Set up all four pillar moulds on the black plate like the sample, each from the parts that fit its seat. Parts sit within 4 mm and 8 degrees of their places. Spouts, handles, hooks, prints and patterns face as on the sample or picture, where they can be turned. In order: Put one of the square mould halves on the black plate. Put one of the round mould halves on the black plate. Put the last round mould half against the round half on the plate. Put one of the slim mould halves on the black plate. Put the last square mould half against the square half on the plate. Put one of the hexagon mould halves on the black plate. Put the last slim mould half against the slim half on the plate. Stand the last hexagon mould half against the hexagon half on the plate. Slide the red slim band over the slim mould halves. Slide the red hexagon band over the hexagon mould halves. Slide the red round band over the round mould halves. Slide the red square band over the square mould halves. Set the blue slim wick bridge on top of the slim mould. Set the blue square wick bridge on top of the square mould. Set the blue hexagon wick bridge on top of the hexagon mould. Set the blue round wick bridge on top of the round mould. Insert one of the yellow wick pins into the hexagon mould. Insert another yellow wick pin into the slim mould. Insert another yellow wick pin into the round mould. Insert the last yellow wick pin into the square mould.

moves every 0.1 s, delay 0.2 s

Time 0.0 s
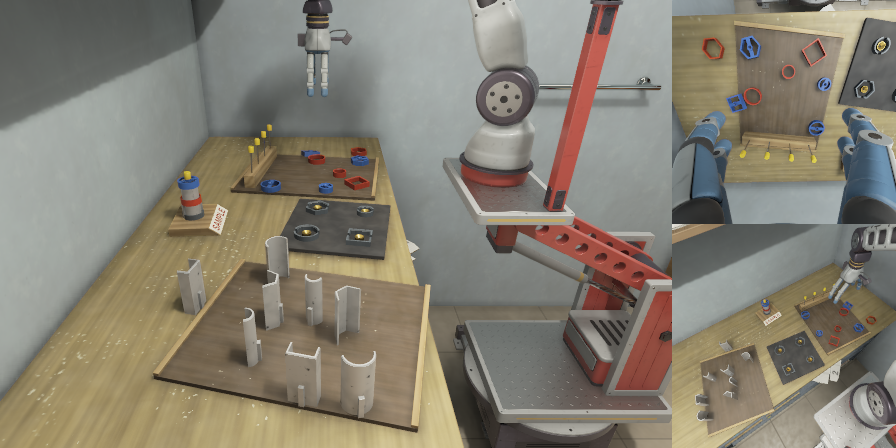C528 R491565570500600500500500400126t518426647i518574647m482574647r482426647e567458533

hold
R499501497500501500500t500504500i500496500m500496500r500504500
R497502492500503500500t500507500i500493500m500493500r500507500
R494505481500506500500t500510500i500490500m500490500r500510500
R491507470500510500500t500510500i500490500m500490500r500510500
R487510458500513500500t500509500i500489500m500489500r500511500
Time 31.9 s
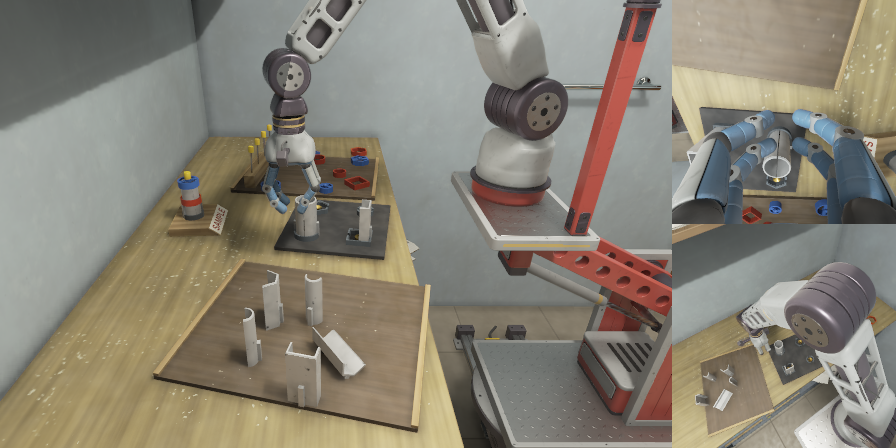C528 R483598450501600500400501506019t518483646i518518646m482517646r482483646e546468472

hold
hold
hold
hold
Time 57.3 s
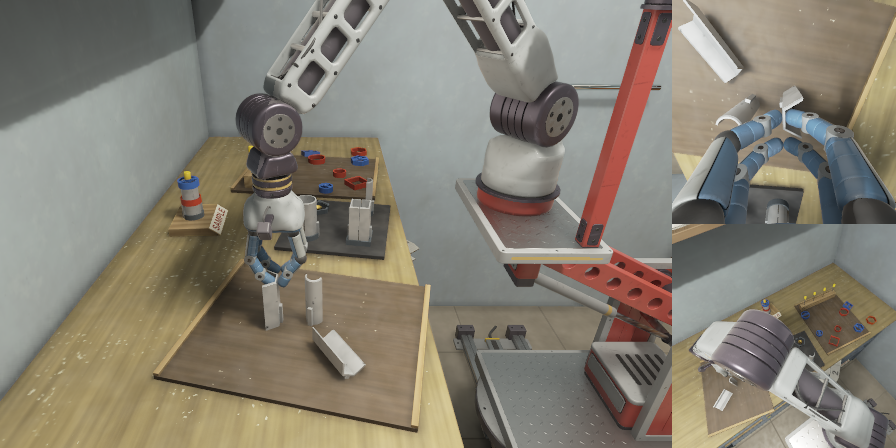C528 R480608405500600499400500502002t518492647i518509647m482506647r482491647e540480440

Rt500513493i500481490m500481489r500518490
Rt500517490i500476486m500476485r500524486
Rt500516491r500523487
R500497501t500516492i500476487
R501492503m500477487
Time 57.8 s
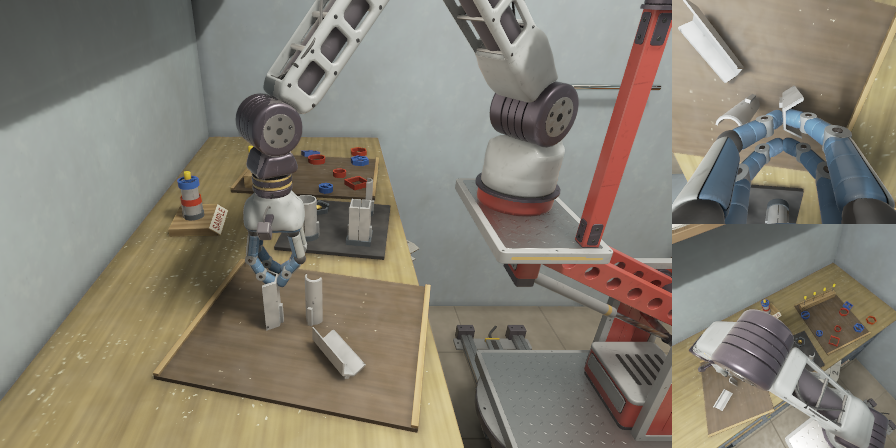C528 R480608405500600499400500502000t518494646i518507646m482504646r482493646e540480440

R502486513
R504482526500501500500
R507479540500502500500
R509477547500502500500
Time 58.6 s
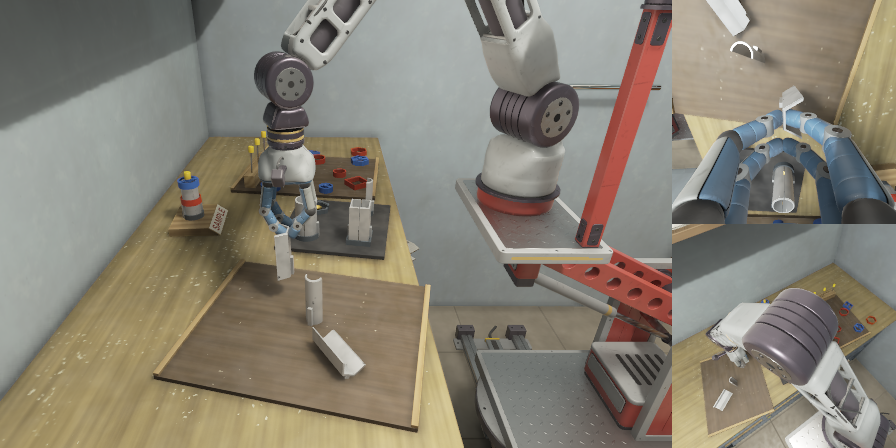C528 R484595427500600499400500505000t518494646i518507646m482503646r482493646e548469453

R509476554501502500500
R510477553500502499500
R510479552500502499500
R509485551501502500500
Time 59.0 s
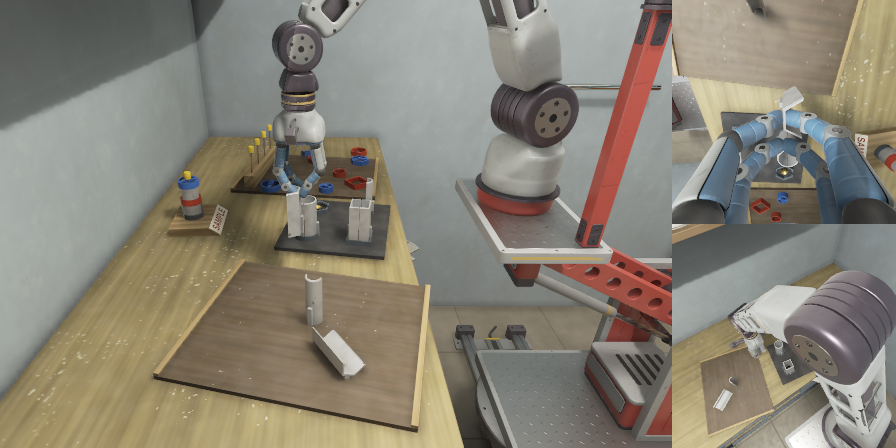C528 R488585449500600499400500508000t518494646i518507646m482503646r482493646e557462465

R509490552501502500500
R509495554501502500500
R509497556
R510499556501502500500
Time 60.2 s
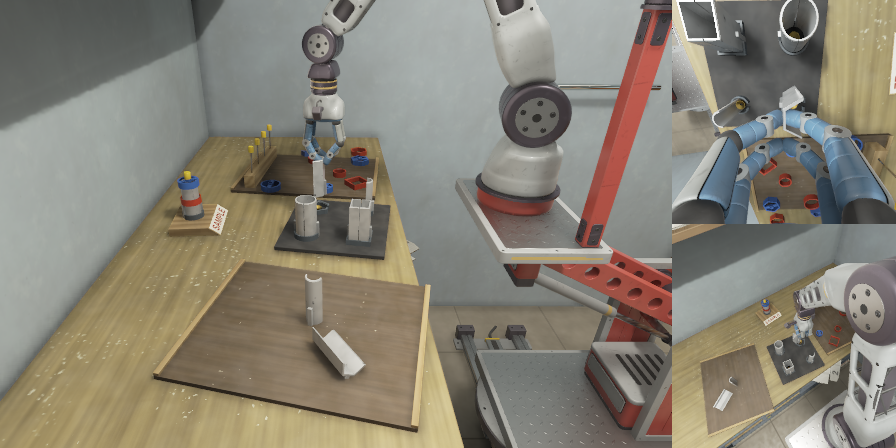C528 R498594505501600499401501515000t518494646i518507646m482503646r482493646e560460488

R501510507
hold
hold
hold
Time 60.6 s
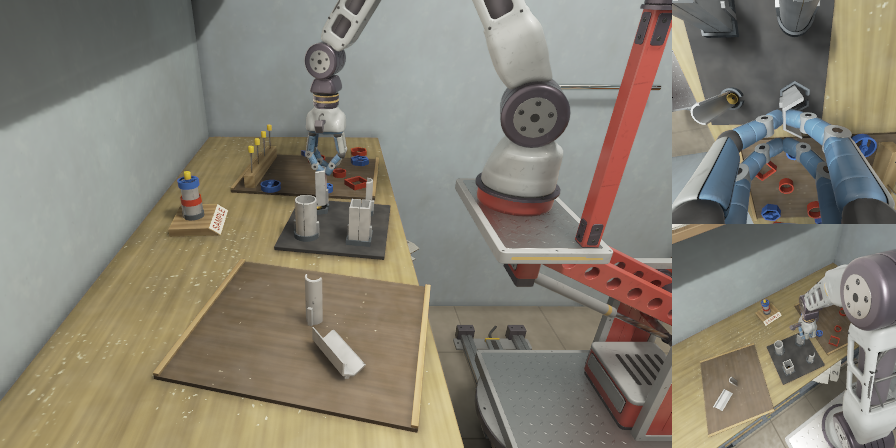C528 R498601510500600499401501515000t518494646i518507646m482503646r482493646e554464493

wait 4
R500501500500500501500
R500502500
R501503500500501501500
R501503500
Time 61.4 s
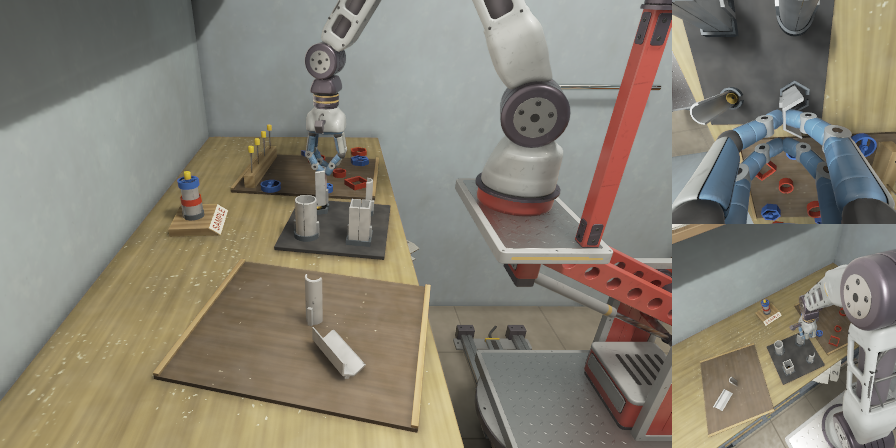C528 R498601510500600499401500515000t518494646i518507646m482503646r482493646e554464493

R501504500500500501500
R500505500
R500506500
R499506500
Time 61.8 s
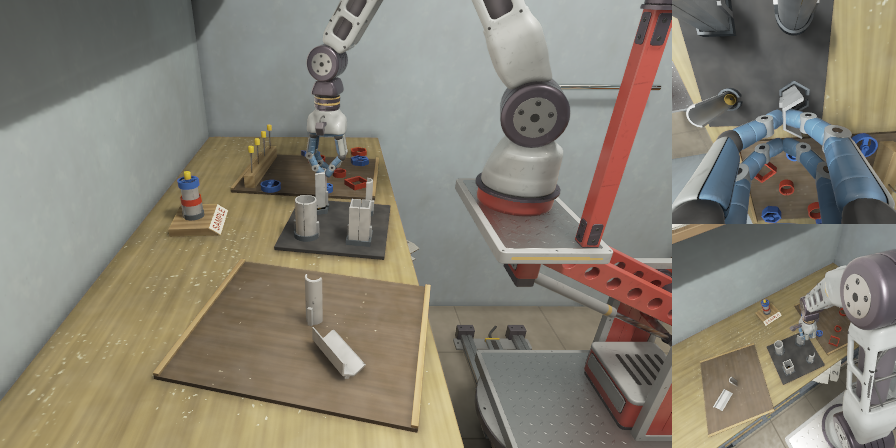C528 R498603510499600499401499516000t518494646i518507646m482503646r482493646e554464493

R500506500
R500506500
R500505500
R500504500
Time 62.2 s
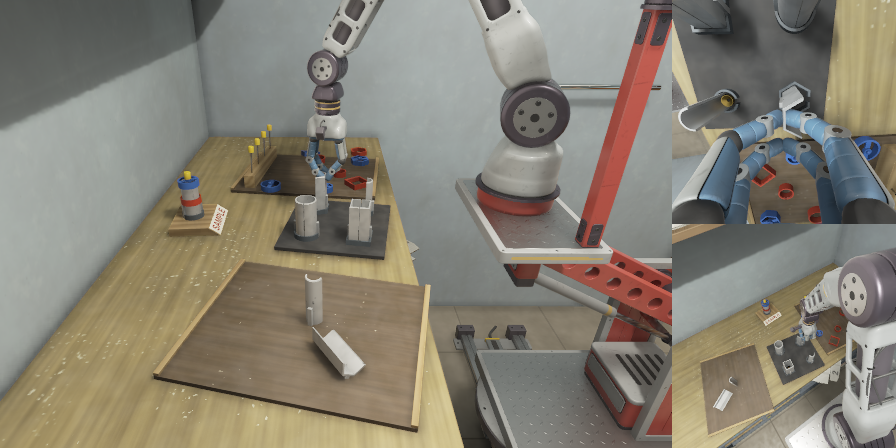C528 R498605510499600499401499515000t518494646i518507646m482503646r482493646e552465494

hold
hold
R500500500t500513494i500480490m500481490r500519491
Rt500505498i500492497m500493497r500507497
Rt500499500i500501500m500501500r500499500
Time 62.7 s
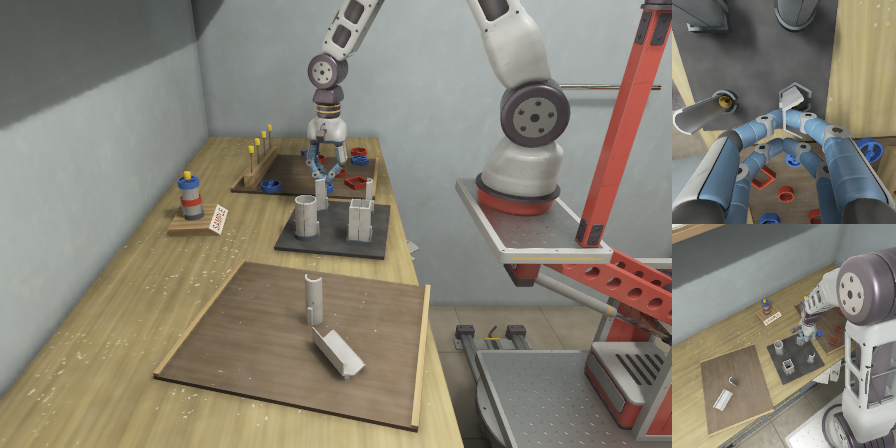C528 R498606510498600499401499516000t518494646i518507646m482504646r482493646e551466494

R500499500
R500498500
R500496500t500499499i500500499m500500499r500500499
R500491500t500498500i500502500m500502500r500498500
R500486499t500493500i500506500m500508500r500494500
R499483493500498500500t500491500i500509500m500511500r500491500
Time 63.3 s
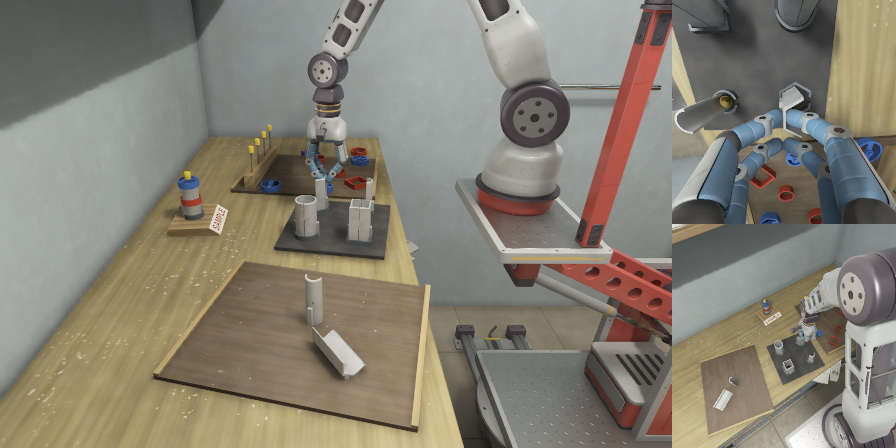C528 R498606510498600499401499516002t518492646i518509647m482506646r482491646e551465494

R499484485500495500500t500493500i500506500r500493500
R498489473500490500500
R497496462500486500500
R496501452500483499500
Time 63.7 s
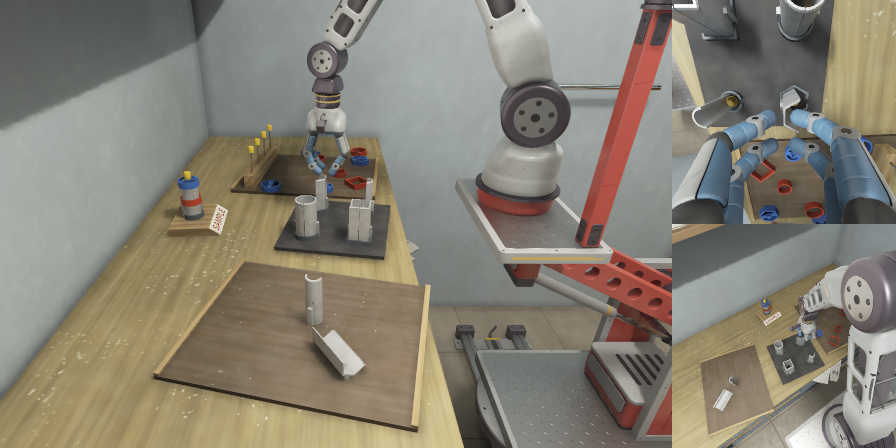C528 R498600507498600499401498513017t518484646i518516646m482514646r482484646e556463491

R496502446500481499500
R495502444500481500500
R495502444500480500500i500501500
R496501444500480500500
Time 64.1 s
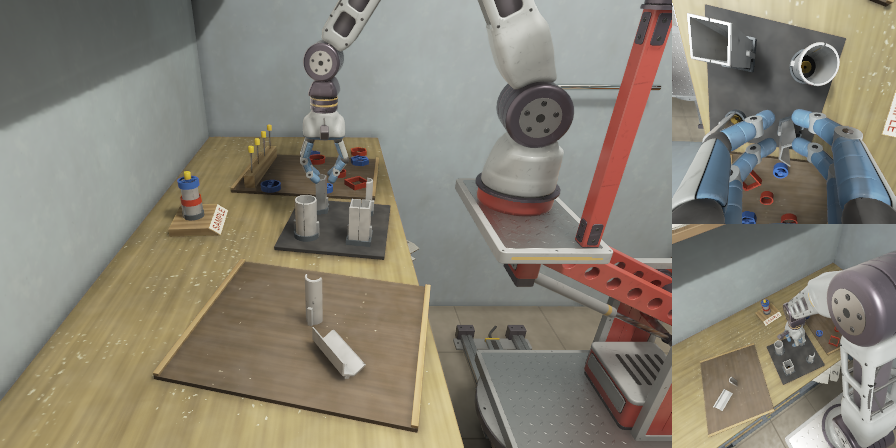C528 R497599489499600500400499490018t518483646i518517646m482517646r482483646e556462483

R496502444499480500500
R495501445499481500500
R495502445499481500500
R496501444500480500500
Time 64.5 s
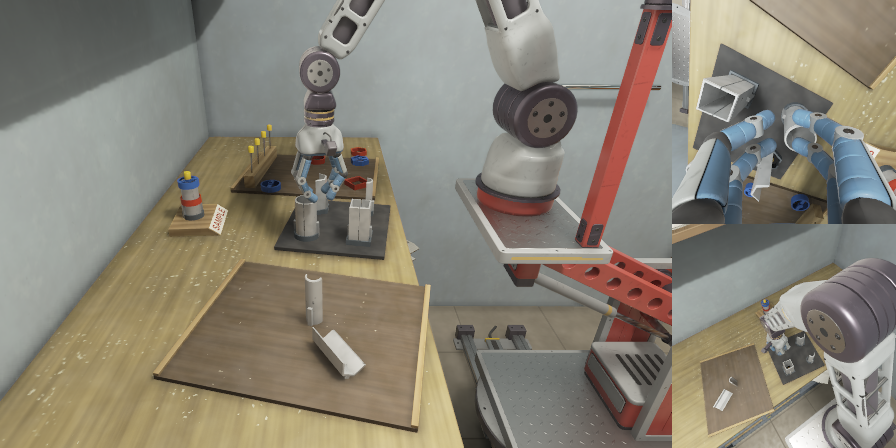C528 R495600467499600500407499463019t518483646i518518646m482517646r482483646e554462472

R495501444500480500500
R495502444500481499500
R495502444499481499500
R495502444499480500500
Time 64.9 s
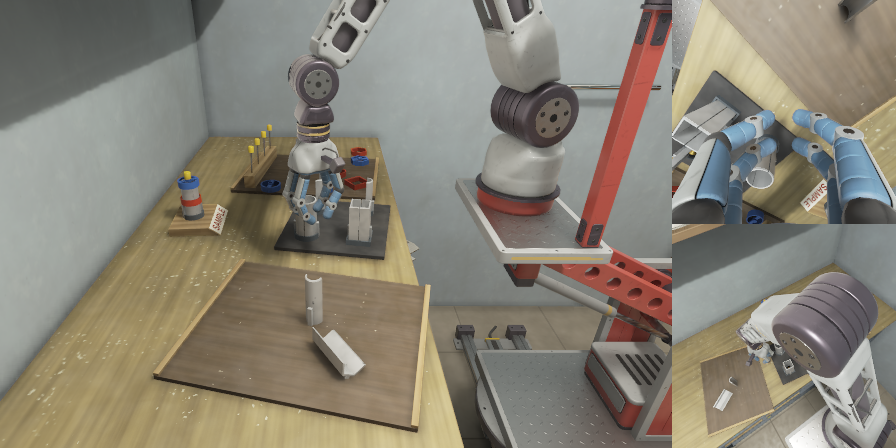C528 R493600444499600500420500439019t518483646i518518646m482517646r482483646e552465462

R495501445499480500500
R496502447500481500500
R496501452500483500500
R497501459500486500500
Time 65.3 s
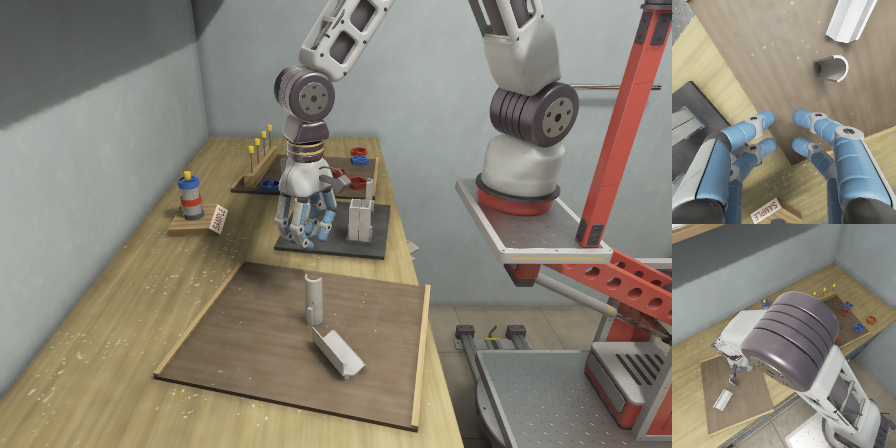C528 R491601422500600500440500420019t518483646i518518646m482517646r482483646e550469450

R497501468499489500500
R498501478499492500500
R499500487500495500500
R499500494
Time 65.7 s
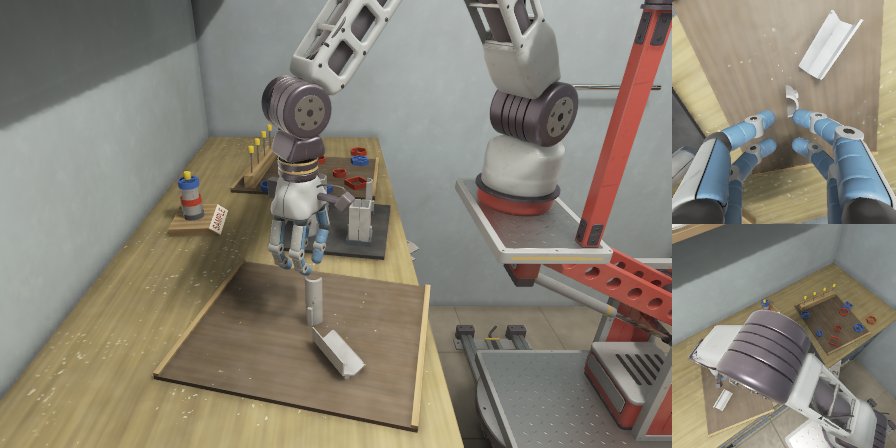C528 R490601404500600500458500409019t518483646i518518646m482517646r482483646e548473441

hold
R500500500
hold
hold
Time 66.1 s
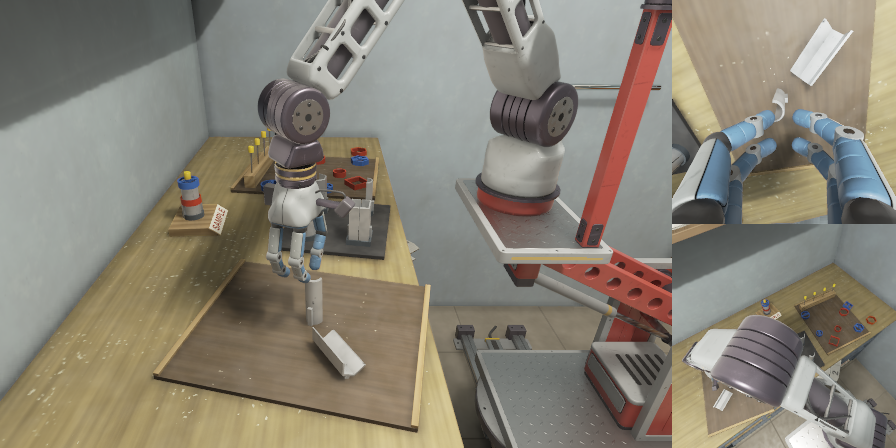C528 R490602401500600501462501408019t518483646i518518646m482517646r482483646e548475439

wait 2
R500507500t500503500i500497500m500498500r500502500
R500513500499500500500t500505500i500495500m500496500r500504500
R501515500
R501512501t500505500i500495500m500496500r500504500
Rt500505500i500495500m500496500r500504500
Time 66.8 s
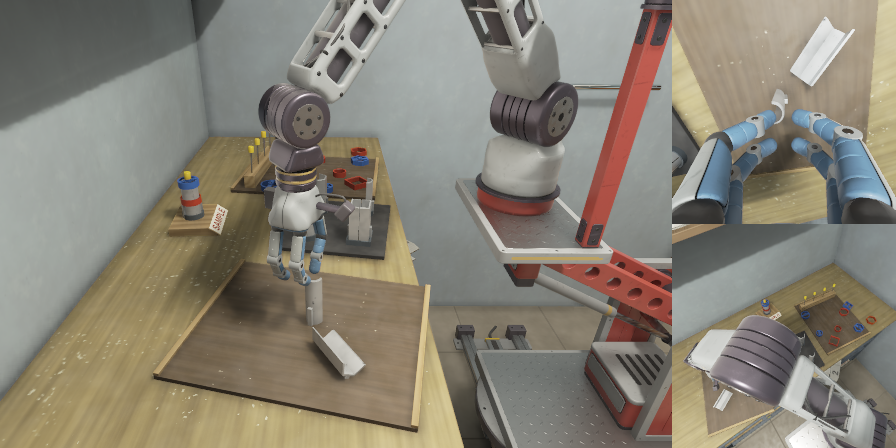C528 R490604401500600500462500408015t518485646i518516646m482516646r482484646e547475439

R500503500i500495500m500496500
Rt500505500i500495500m500496500r500504500
Rt500505500i500495500m500496500r500504500
Rt500499500i500499500m500496500
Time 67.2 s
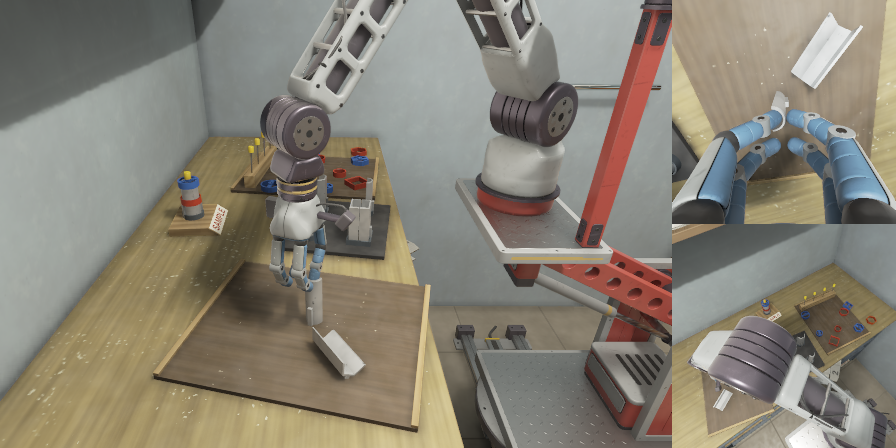C528 R490607401500600500462500408003t518491646i518510647m482511646r482489646e545477438

Rt500499500m500496501r500504501
Ri500500499m500496500r500504500
Rt500504499i500495498m500497499r500503499
Rt500510495i500485493m500488493r500511493
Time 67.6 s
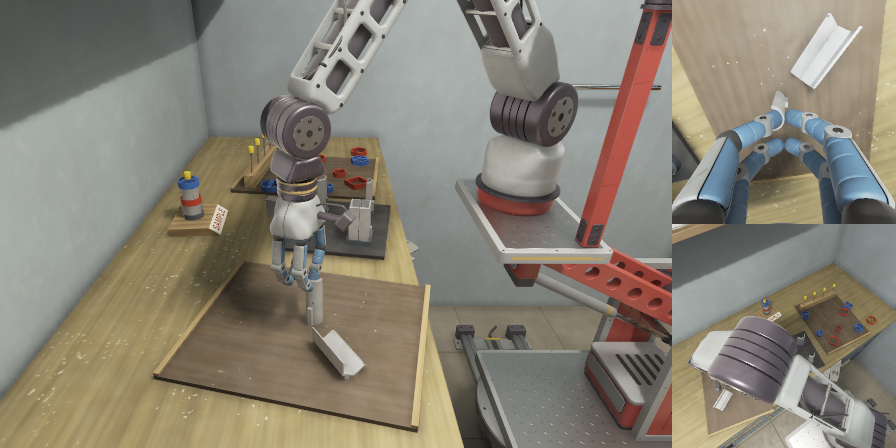C528 R490607401500600500462500408002t518491647i518509647m482507647r482492646e545477438

Rt500516492i500477488m500480488r500520488
Rt500517491i500475486m500478486r500522487
R500497501i500476487m500479488
R500492503500501500500
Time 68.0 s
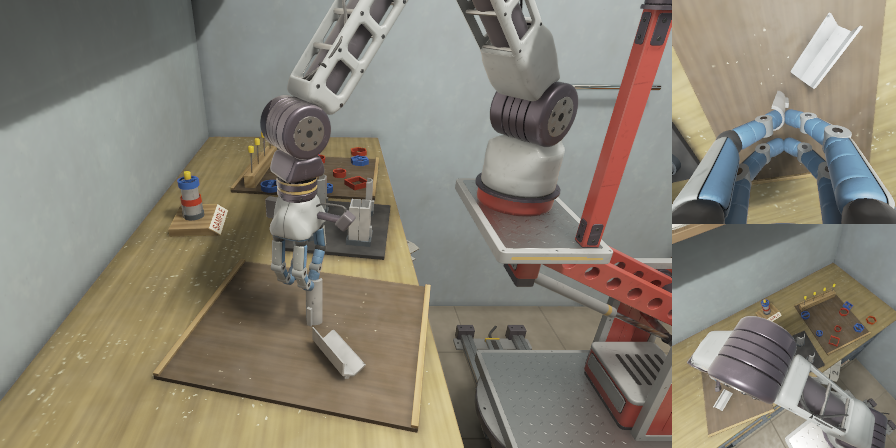C528 R490607401500600500462500408000t518493646i518507646m482505646r482494645e545477438

R502487510500504500500
R505484521500508500500
R509481533500512500500
R512479543500515500500
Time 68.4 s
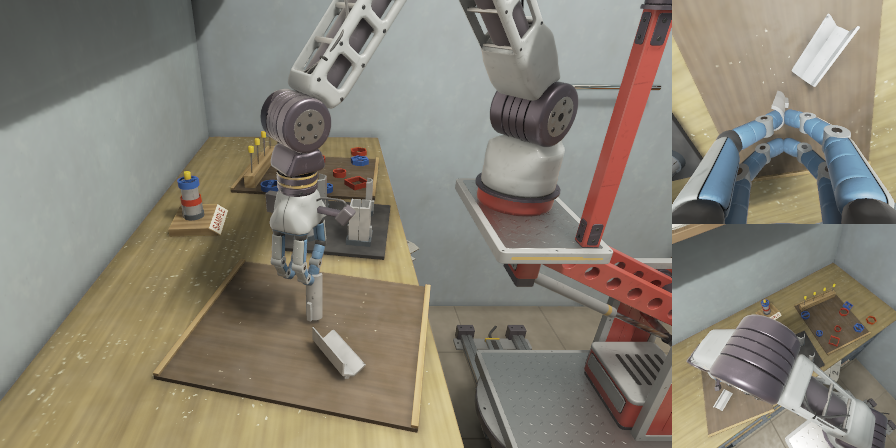C528 R490605402500600500460500408000t518494646i518507646m482504645r482494645e547475440

R514479549500517500500
R514480552501518500500
R514480552501519499500
R514481552500519499500
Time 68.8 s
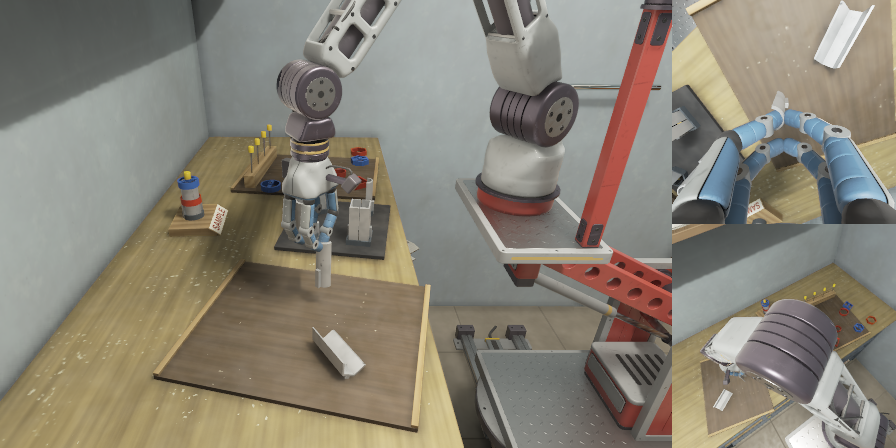C528 R494597418500600499443499418000t518494646i518507646m482504645r482494645e554467450

R514481552500519500500
R514481552501519500500
R513480552501519500500
R513480552501519499500
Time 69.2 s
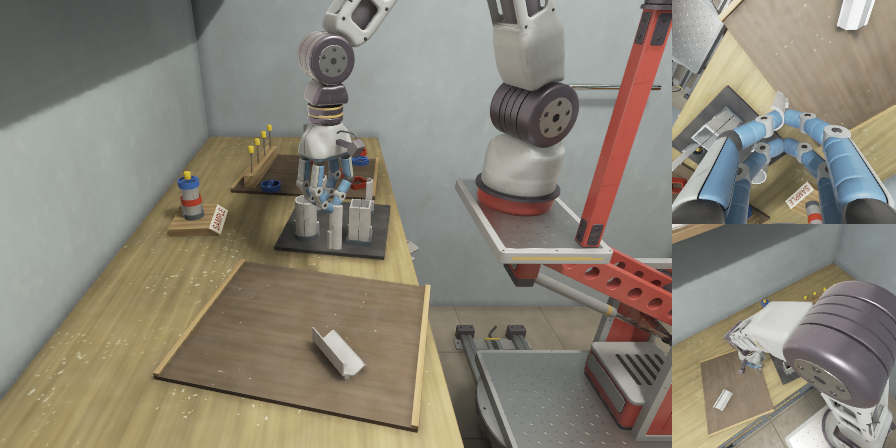C528 R500589439500600499423499436000t518494646i518507646m482504645r482494645e564459463

R514483552500519500500
R514489552501519500500
R514492553501519500500
R514494553501519499500
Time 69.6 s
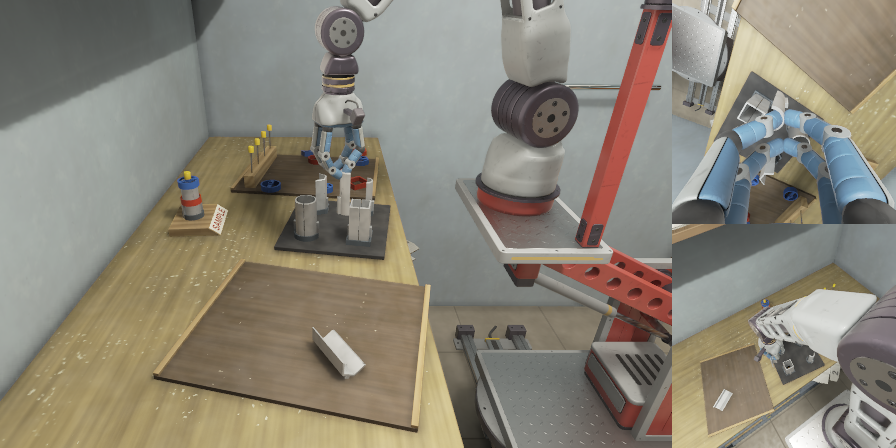C528 R505581460500600499409499458000t518494646i518507646m482504645r482494645e575454472

R515493554500519499500
R514494553501520500500
R514494551501519500500
R513495547501517500500
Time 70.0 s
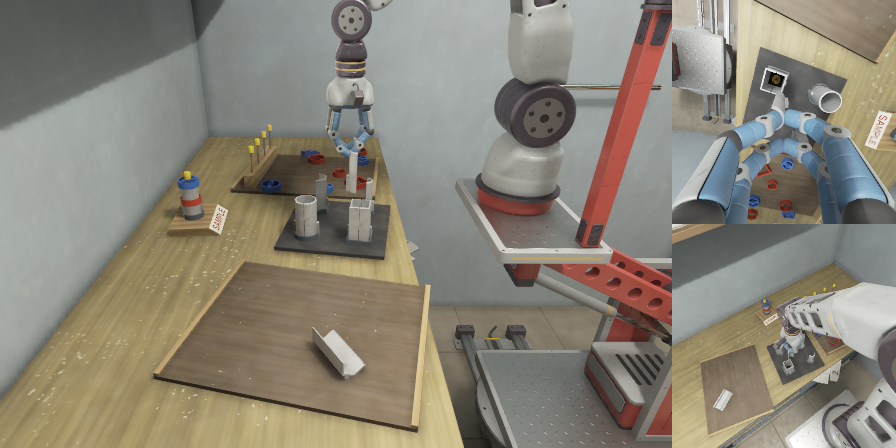C528 R511578482500600499401500484000t518494646i518507646m482504645r482494645e582452479

R510501541501514500500
R508512532501511500500
R505526521500508499500
R502539510
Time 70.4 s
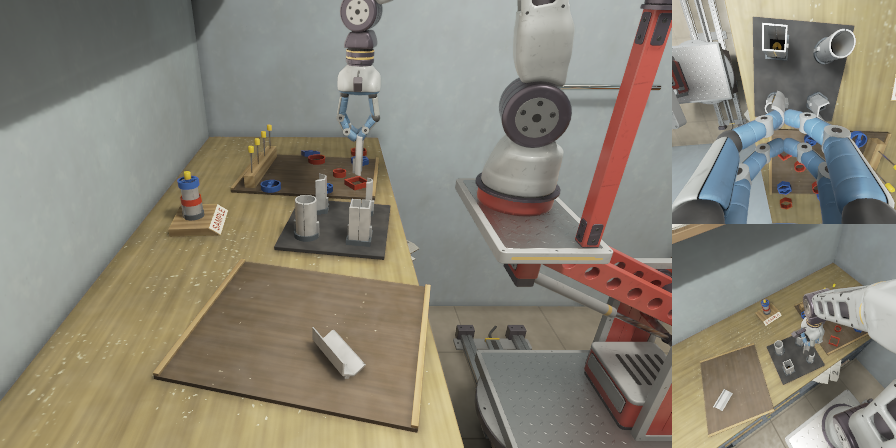C528 R516576501499600499400499508000t518494646i518507646m482504645r482494645e586452482

R500545503
R500543500501500500500
R500532500
R500522500
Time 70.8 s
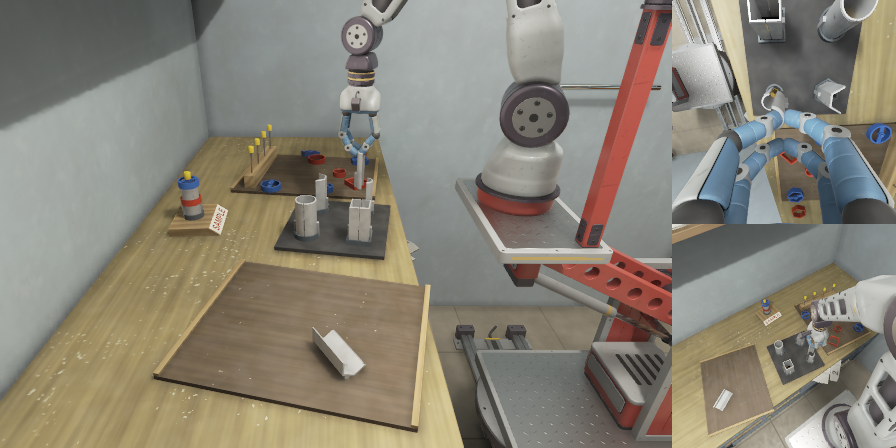C528 R518590507500600499401501515000t518494646i518507646m482504645r482494645e575455487

R500511500
R500505500
hold
hold
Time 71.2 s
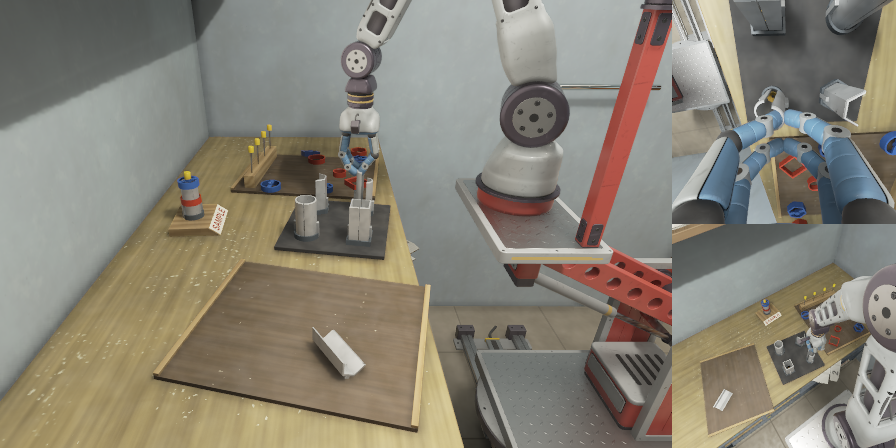C528 R518600507500600500401500515000t518494646i518507646m482504645r482494645e566458490

hold
hold
hold
hold
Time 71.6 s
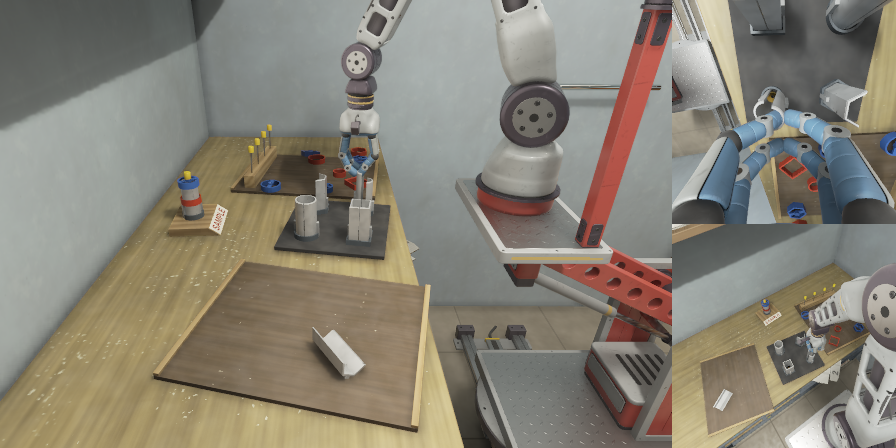C528 R518601507500600500401500515000t518494646i518507646m482504645r482494645e566458490

R501501500500497500500
R502502499500492499500
R503503499500491499500
R503504499500494499500
R503504499500497500500
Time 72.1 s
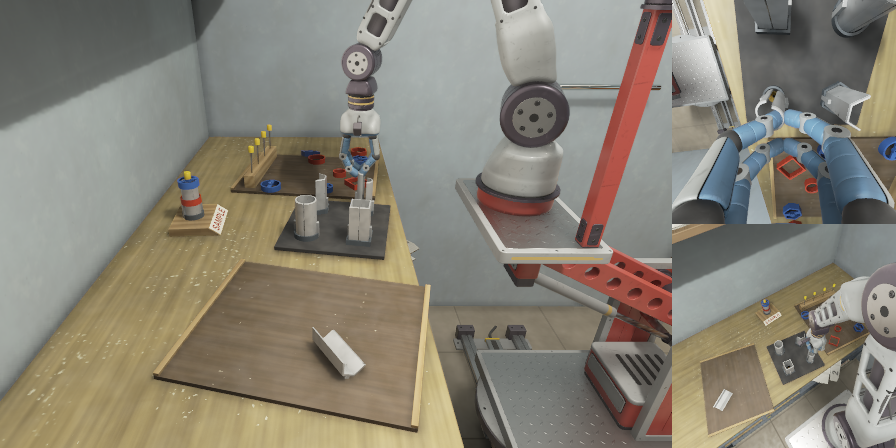C528 R518601507501600500400501509000t518494646i518507646m482504645r482494645e566458490

R502505499
R501505500
R500506500
R500506500
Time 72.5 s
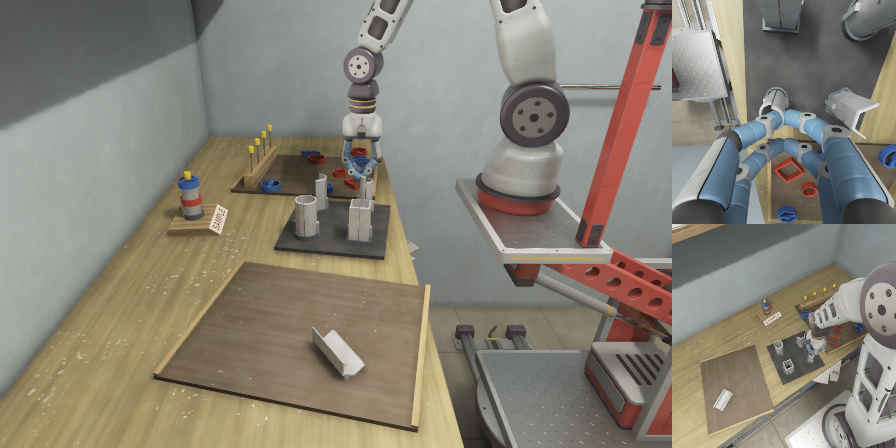C528 R519603506501600500400501505000t518494646i518507646m482504645r482494645e565458491

R499506500
R499506500
R500504500
hold
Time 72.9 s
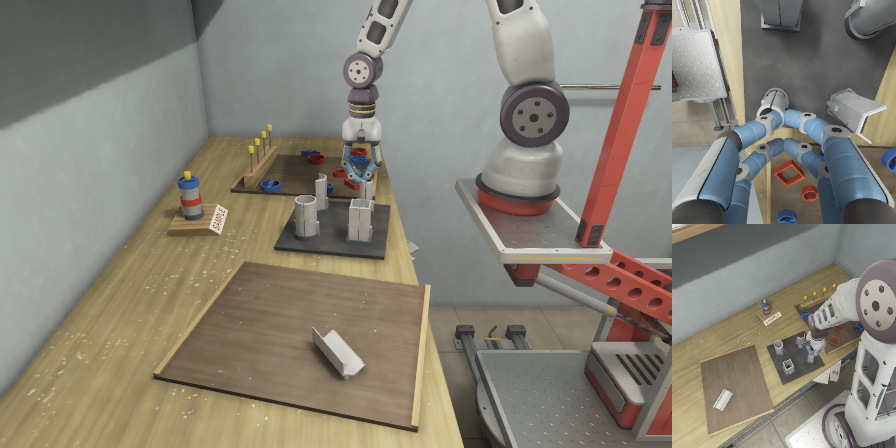C528 R519605506501600500400501505000t518494646i518507646m482504645r482494645e562459491

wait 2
R500500500t500509496i500486494m500488494r500512494
R500499500t500501500i500499500m500499500r500501500
Rt500499500i500501500m500501500r500499500
hold
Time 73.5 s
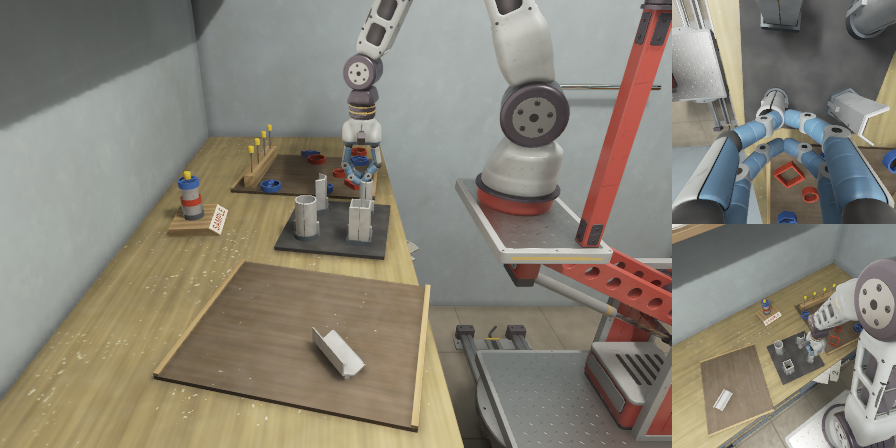C528 R519606506501600500400501505000t518493646i518507646m482505645r482494645e562460492

R500498500t500499499i500500499m500500499r500500499
R500496500i500500499m500501499r500499499
R500490500t500496500i500504500m500504500r500496500
R499486499499500500500t500492500i500509500m500508501r500492501
R498483492497499500500i500507500m500508501r500493501
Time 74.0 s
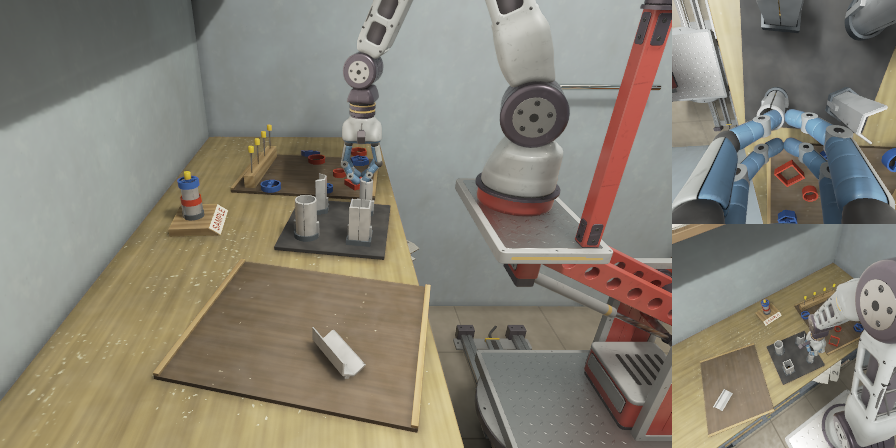C528 R519605506501600500400501505002t518491646i518509646m482507645r482492645e562459491

R496486482495497500500i500505500m500506501r500495501
R493491467492495500500t500499500m500504500
R490497456488493500500m500502500
R487500448486492500500
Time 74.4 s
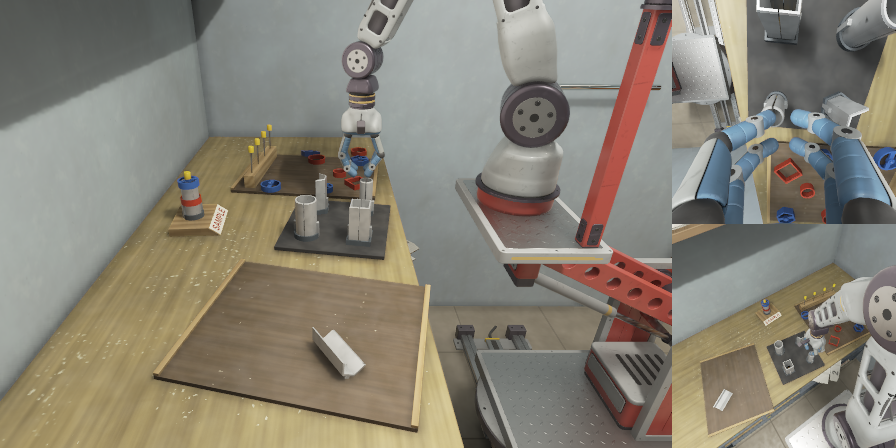C528 R519599503501600497400501503017t518483646i518516646m482514646r482485646e567457489

R487500444484491499500r500499500
R486500442484491499500
R486501442484491499500
R485502442484492498500
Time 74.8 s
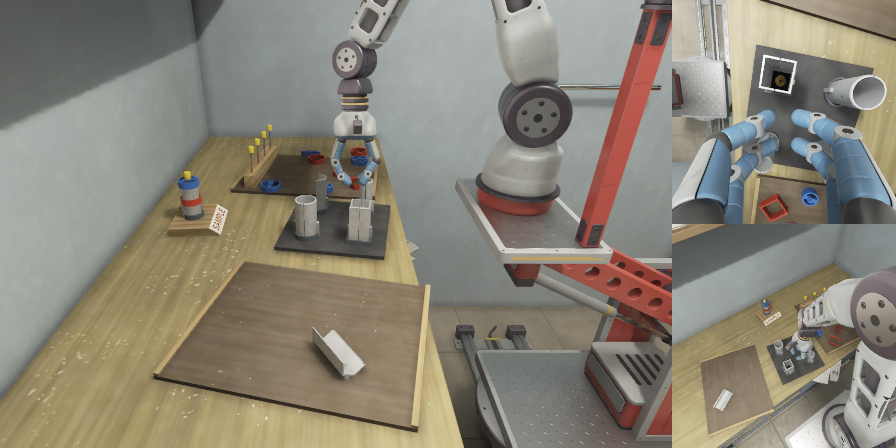C528 R514598483503598480400501492017t518484646i518516646m482516646r482484646e564458485

R485503442484492498500
R485507443484491497500
R486511443484491497500
R486515443484491496500
